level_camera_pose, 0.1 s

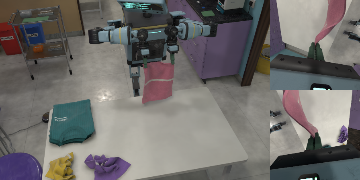R 23 1013 1415, 6 95 -30, 14 -31 -94, 3. L 206 1016 1450, 5 95 -30, -14 31 94, 4. Base. Camera 2172, -3 65 76, 100 5 0
R506753604506595470514469406003 L551754613505595470486531594004 B500500500

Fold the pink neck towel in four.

R506753604505595469514469406000 L551754613506595470485531594000
